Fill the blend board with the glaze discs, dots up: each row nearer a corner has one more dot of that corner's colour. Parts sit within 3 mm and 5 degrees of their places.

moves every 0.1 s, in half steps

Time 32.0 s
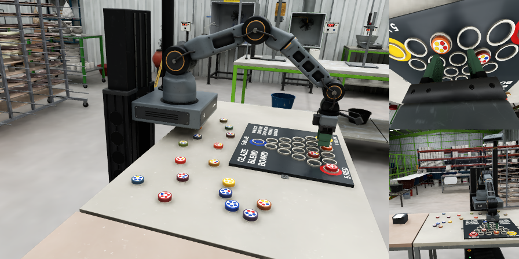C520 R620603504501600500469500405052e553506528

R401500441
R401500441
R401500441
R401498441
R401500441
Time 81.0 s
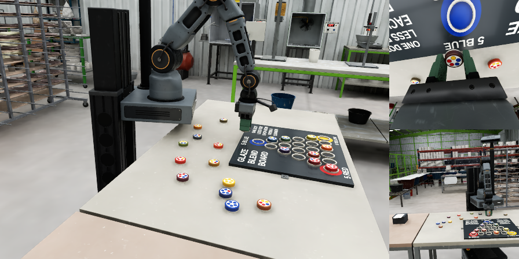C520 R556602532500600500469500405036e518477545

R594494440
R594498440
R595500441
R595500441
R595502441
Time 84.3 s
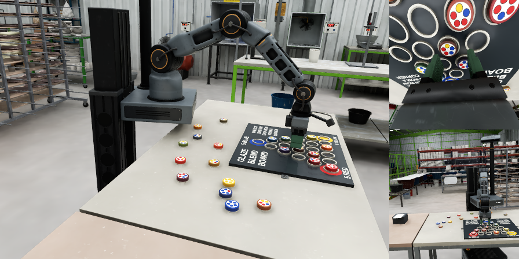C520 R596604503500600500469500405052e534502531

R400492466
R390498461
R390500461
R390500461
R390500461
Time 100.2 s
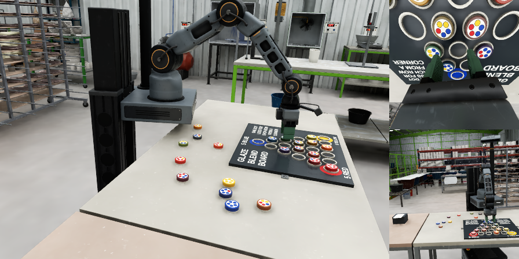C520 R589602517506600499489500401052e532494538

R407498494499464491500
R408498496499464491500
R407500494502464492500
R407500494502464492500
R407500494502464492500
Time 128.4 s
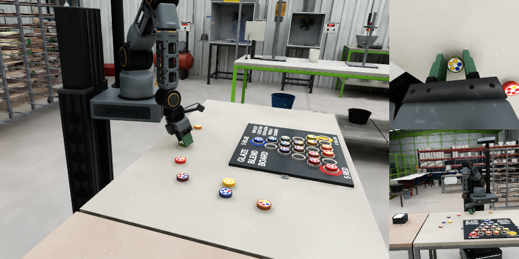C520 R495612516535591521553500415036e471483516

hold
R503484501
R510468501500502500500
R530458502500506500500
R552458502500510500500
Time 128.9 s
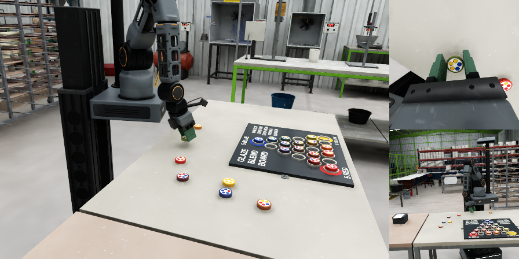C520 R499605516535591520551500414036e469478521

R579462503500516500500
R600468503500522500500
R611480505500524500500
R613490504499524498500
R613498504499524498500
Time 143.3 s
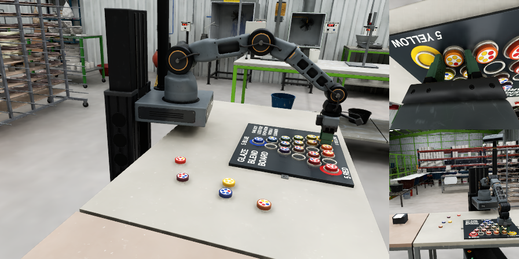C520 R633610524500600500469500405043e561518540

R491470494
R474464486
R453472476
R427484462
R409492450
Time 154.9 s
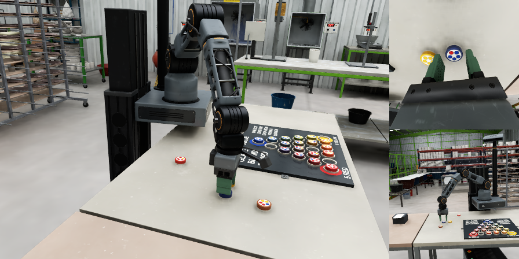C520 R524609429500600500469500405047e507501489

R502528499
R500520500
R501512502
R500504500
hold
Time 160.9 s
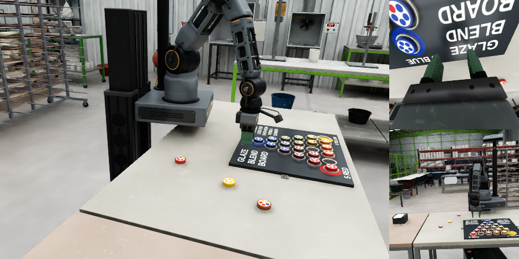C520 R548603501501600500469501405052e524476525

R397500461
R397500461
R397500461
R399500459
R399500459
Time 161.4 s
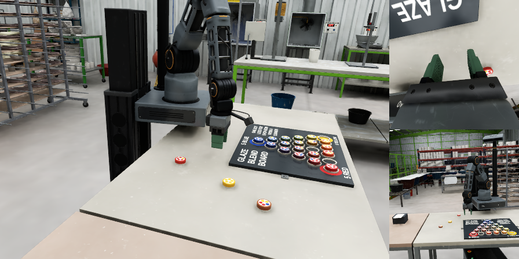C520 R522603491501600500469501405052e509474517

R399500459
R399502459
R402506462
R408510463
R424514469
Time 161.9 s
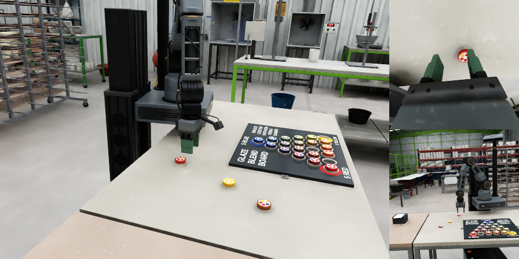C520 R499604482501600500469501405052e494475510

R446518476
R470518487
R488514493
hold
hold
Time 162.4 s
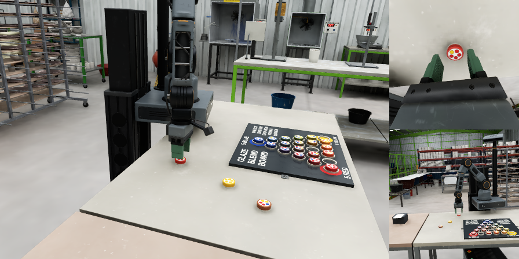C520 R491607479500600500469500405052e489478506

R500500500
hold
R500502500
R499514498
R498526497500500500491
R498528497
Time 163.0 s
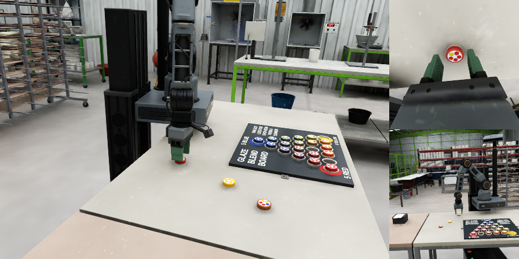C520 R491609478500600500469500405052e489480503

R499522498
hold
hold
R500500500
R500500500500500500483
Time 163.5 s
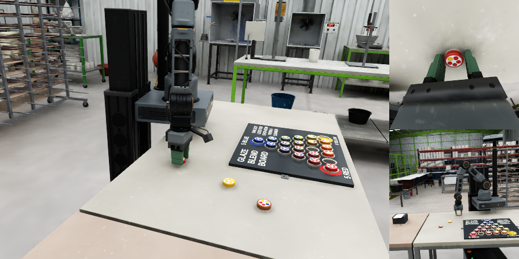C520 R490613478500600500469500405043e489482501

hold
R500500500
hold
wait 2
R503484501
R510468501
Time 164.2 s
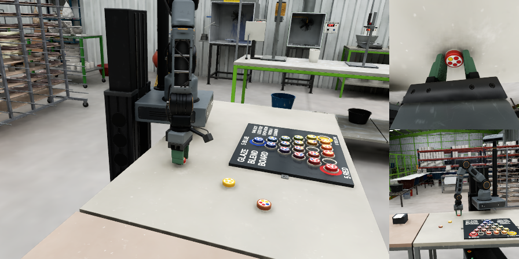C520 R491612478500600500469500405036e490481502

R527458501
R552458502
R578462501
R598470502500500500500
R609482502
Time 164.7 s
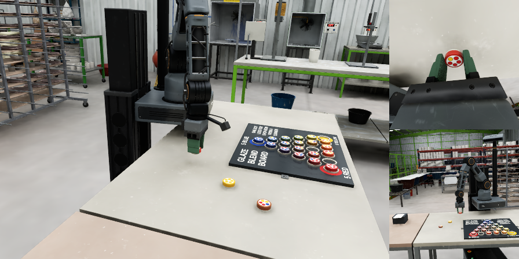C520 R506602479500600500469500405036e498475511

R613492504
R613498504
R613500504
R613502504
R615502503
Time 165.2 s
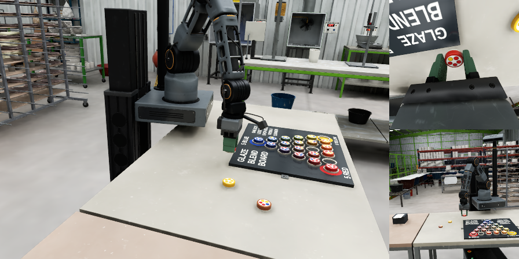C520 R532601480500600500469500405036e514477514

R615500503
R612500502
R612502502
R615502503
R615502503
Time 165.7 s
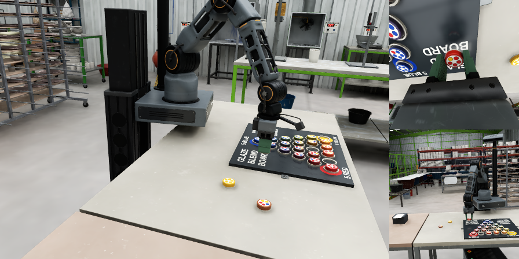C520 R565601480500600500469500405036e528484516

R613500504
R612502502
R615502503
R615502503
R612500502
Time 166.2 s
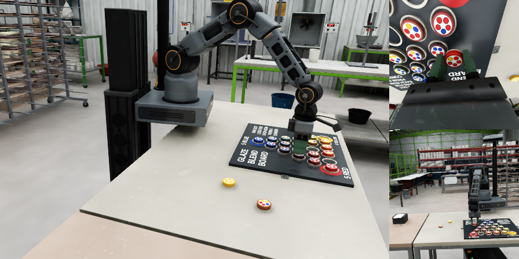C520 R594601481500600500469500405036e542496518

R609502502
R603506503
R582512503
R559514502
R531512499
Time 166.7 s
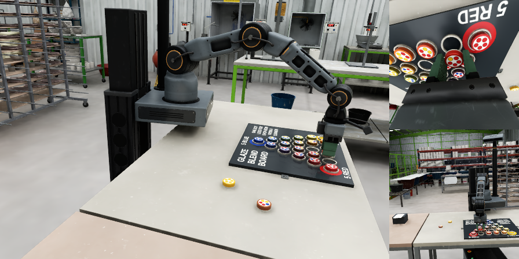C520 R618603482500600500469500405036e552514519

R513508498
R503504498
R500502500
hold
hold
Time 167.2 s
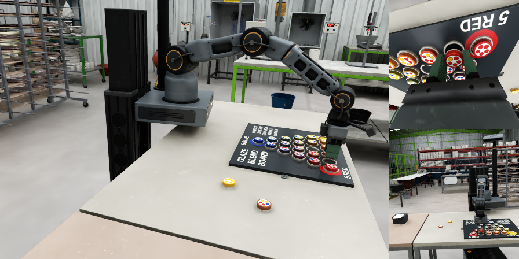C520 R619604482500600500469500405036e553517519

R500508500
R498518501
R498524501
R500520500
R500514500
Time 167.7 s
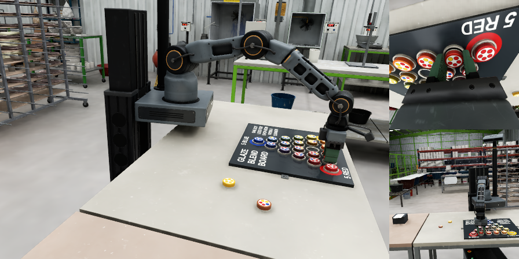C520 R619609482500600500469500405036e554519519

R500510500500500500510
R500506500500500500507
hold
hold
hold
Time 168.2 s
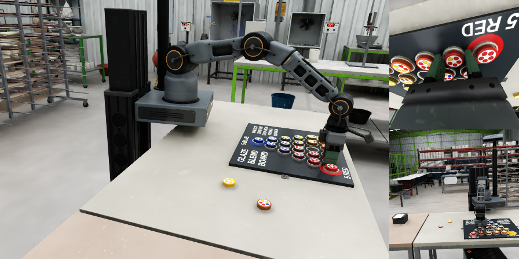C520 R619610482500600500469500405043e554520519

hold
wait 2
R497484499500500500509
R493470493
R479464480
R461472463
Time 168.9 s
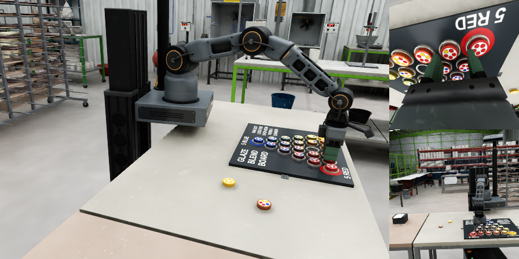C520 R616604480500600500469500405052e552516518

R439484444
R425494430
R416498421
R415500422
R415500422
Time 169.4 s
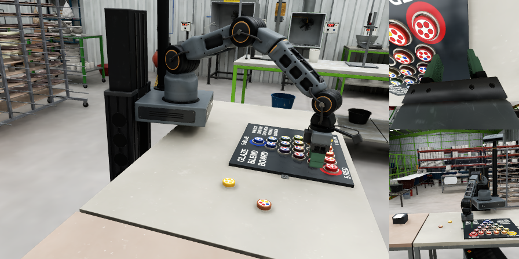C520 R596603461500600500469500405052e543509509

R415500422
R416500421
R415500422
R417500423
R417500423
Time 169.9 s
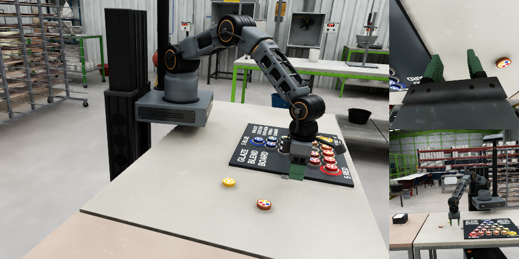C520 R574603440500600500469500405052e532508499

R415500422
R416500421
R419504425
R424510428
R438514443
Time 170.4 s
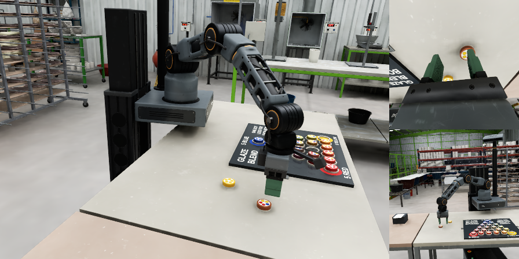C520 R553604421500600500469500405052e521514489

R455518458
R476516478
R492514491
hold
hold
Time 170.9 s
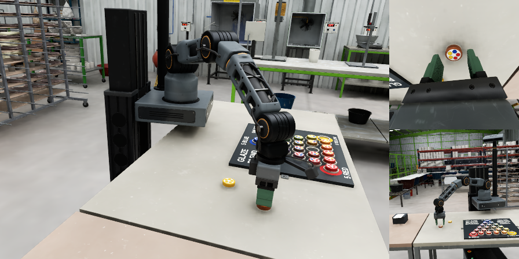C520 R548607417500600500469500405052e518520486

hold
R499514503
R499526503500500500491
R500530500
R502520499
hold
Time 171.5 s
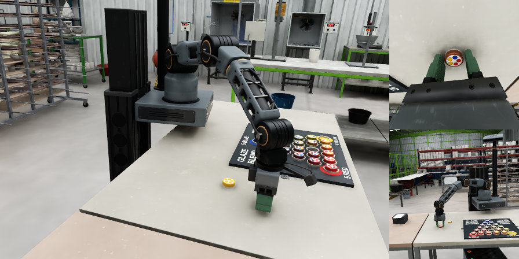C520 R548612417500600500469500405043e518523485

R500502500
R498500501500500500483
hold
R500500500
hold
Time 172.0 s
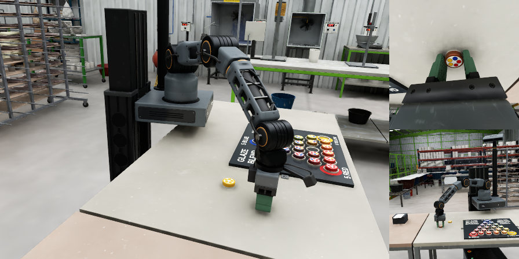C520 R548613417500600500469500405036e518523485

hold
hold
R502484503
R504468507
R516456521
R528458539
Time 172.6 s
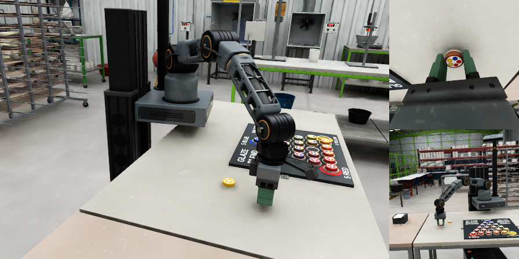C520 R550608419500600500469500405036e519518487

R545460561
R557468578
R561482584
R563494588
R562498586
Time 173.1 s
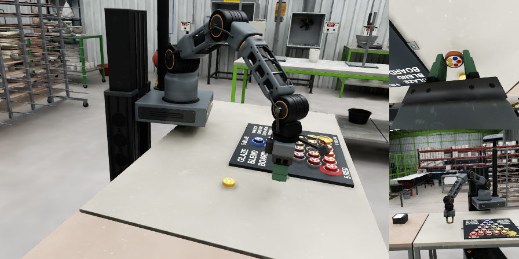C520 R564601438500600500469500405036e526504497

R562498586
R562500586
R562500586
R562500586
R563500588
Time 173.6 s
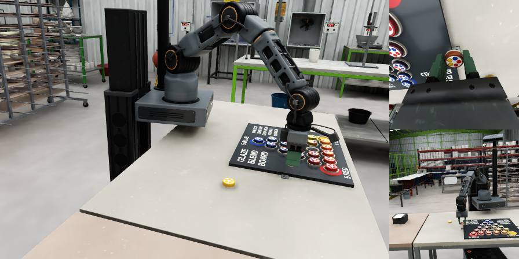C520 R580601461500600500469500405036e534498508

R563500588
R562498586
R562500586
R562500586
R562500586
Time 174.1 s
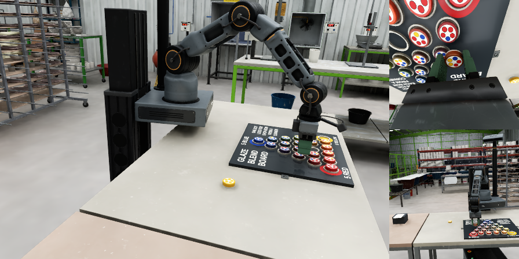C520 R597601484500600500469500405036e543497519

R561500584
R560504583
R558506579
R548510564
R533512546
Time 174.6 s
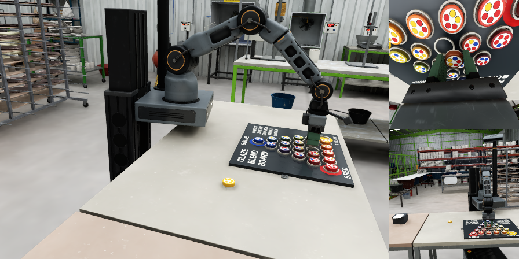C520 R612602504500600500469500405036e551500530

R518510524
R507508510
hold
hold
hold
hold
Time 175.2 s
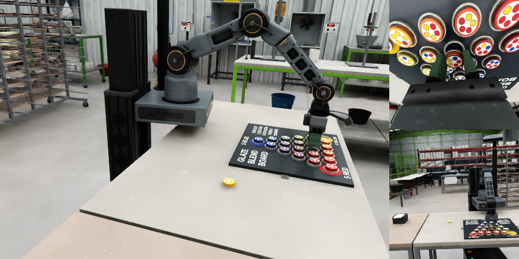C520 R614604507500600500469500405036e552502531

hold
R503510498
R502520496
R502524496
R502520499
R500514500
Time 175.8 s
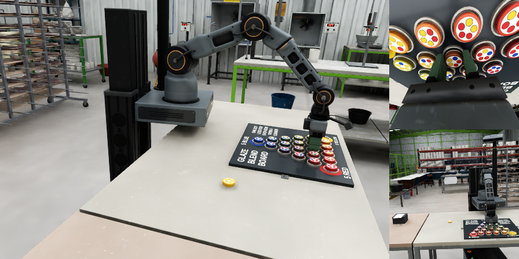C520 R615608507500600500469500405036e554505530

R500510500500500500510
R500506500500500500507
hold
hold
hold
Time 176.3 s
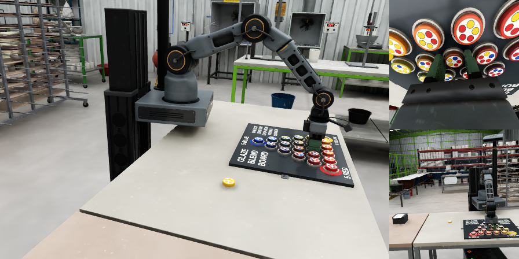C520 R615610507500600500469500405043e554506530

hold
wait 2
R496484498500500500509
R492470496
R477464484
R460470469
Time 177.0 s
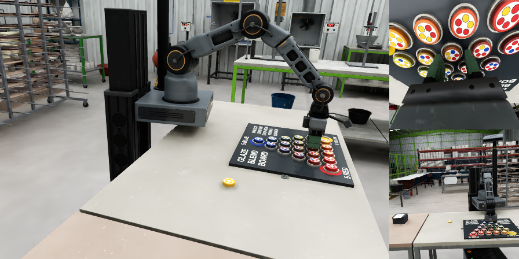C520 R613605506500600500469500405045e552502530

R436482451
R419494439
R408498434
R407498432
R408500434
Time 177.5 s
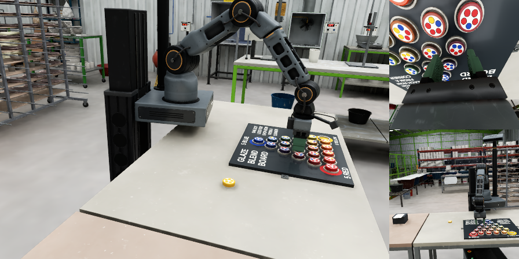C520 R592603490501600500469500405052e541493522

R410500433
R410500433
R410500433
R408500434
R410498433
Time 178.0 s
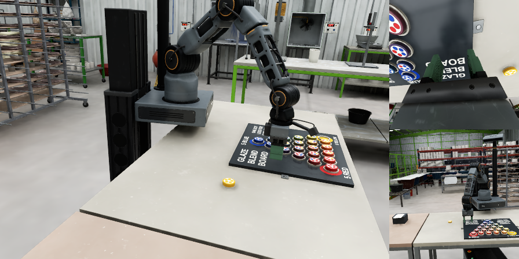C520 R568603473501600500469500405052e530489512

R410500433
R410500433
R408500434
R408500434
R412504436
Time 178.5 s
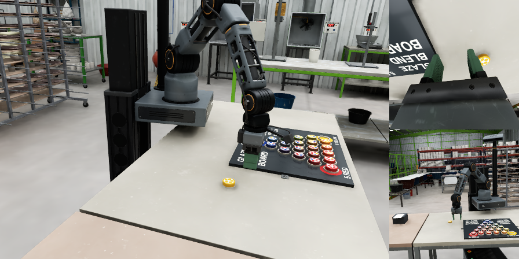C520 R544603455500600500469500405052e517489503

R419510439
R433514451
R452516464
R475516481
R490514492
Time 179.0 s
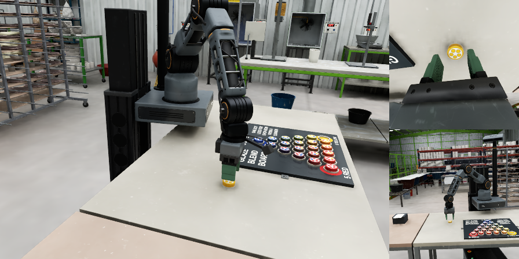C520 R529606444500600500469500405052e509493496

hold
R500502500
hold
hold
R498514501
R498526501500500500491
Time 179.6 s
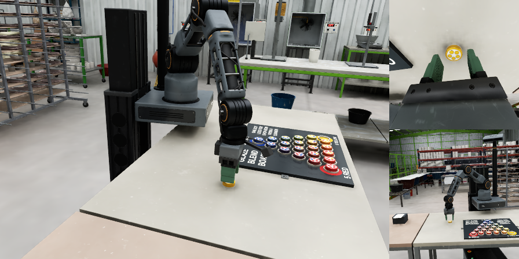C520 R528608444500600500469500405052e510494495

R498530501
R500522500
R500510500
hold
hold
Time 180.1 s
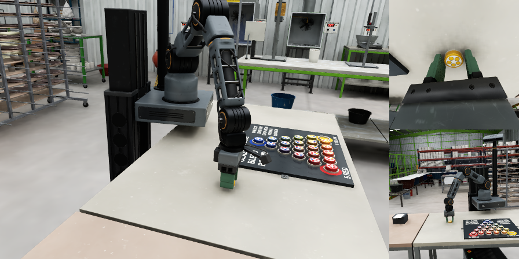C520 R528613444500600500469500405043e510497493

R501500502500500500483
hold
hold
hold
hold
hold
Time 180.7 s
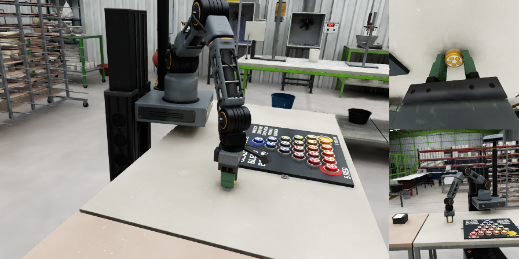C520 R528613444500600500469500405036e510497493

R501484502
R506468506
R522458519
R539458534
R560462551
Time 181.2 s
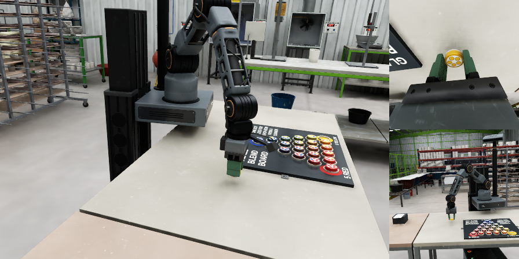C520 R534604449500600500469500405036e511491498

R577468564
R586482575
R587494577
R586500575
R588500574
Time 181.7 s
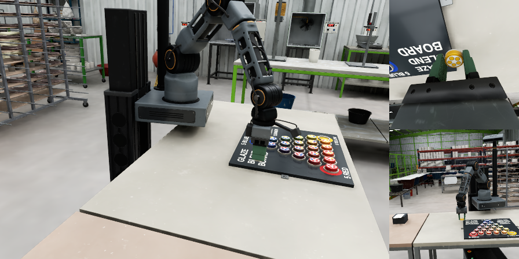C520 R556601468500600500469500405036e522486509

R589500576
R587500577
R586500575
R588500574
R588500574
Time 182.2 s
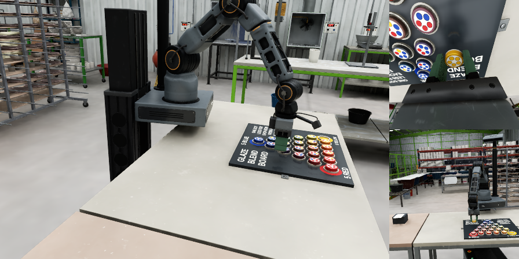C520 R579601488500600500469500405036e534487519

R587500577
R586500575
R588500574
R588502574
R588500574
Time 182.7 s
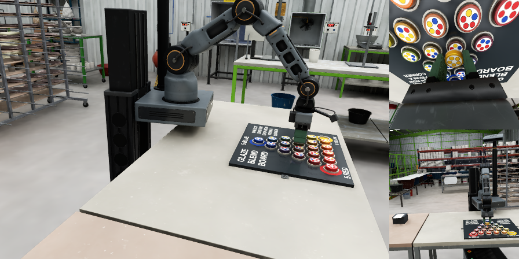C520 R602601508500600500469500405036e545492530

R589500576
R586500575
R586502575
R588502574
R586504572
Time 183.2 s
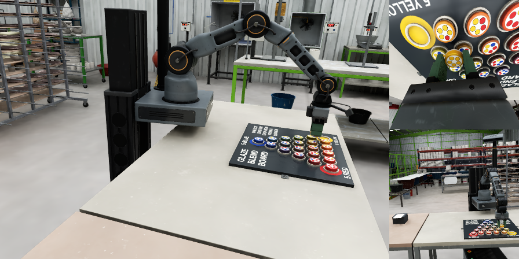C520 R623601525500600500469500405036e555503541

R579506568
R563510554
R545512539
R525512519
R510508508
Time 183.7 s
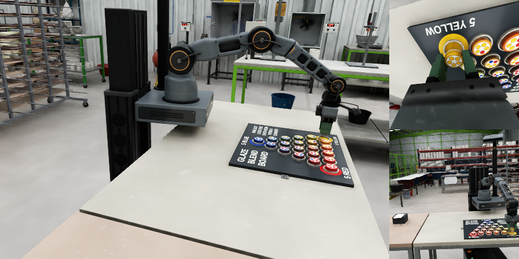C520 R637604538500600500469500405036e562516547

R503504501500500500500
hold
hold
hold
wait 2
R502508499
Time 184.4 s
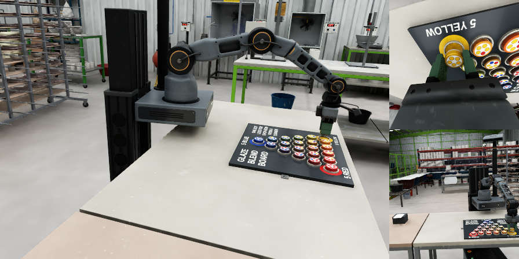C520 R638604538500600500469500405036e562517547

R503516498
R503520498
R502518499
R500516500
R500512500500500500510
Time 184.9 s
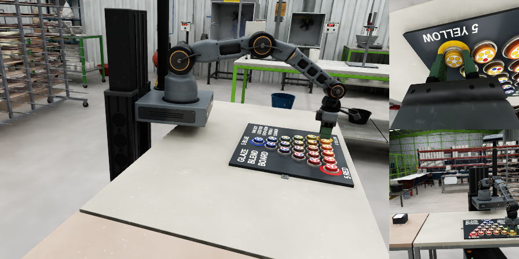C520 R638609538500600500469500405036e563521547

R500506500500500500507
hold
hold
hold
hold
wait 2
